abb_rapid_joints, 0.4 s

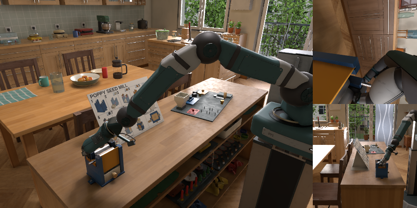R joints 48 61 78 -10 -60, 540 -558 937, -9 -67 -74, 100 -6 -7, 9, tips 14 29 124, 15 62 125, 7 45 63. Torso joints 739. Base. Camera 876 128 1474, -66 -63 -42, -69 72 1
MoveAbsJ [47.6,61.1,78.4,-10.5,-60.0], vmax, fine, tool0;
g_MoveTo 9.3;
Set_thumb [13.9,29.2,124.3];
Set_index [15.2,62.3,125.4];
Set_middle [6.8,44.9,62.7];
Set_torso [738.7];
Set_base [0.0,0.0,0.0];

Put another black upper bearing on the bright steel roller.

MoveAbsJ [47.6,61.3,78.4,-10.6,-60.0], vmax, fine, tool0;
g_MoveTo 11.6;
Set_thumb [13.8,26.7,124.2];
Set_index [15.2,64.8,125.4];
Set_middle [6.8,44.9,63.5];
Set_base [0.1,0.0,0.0];
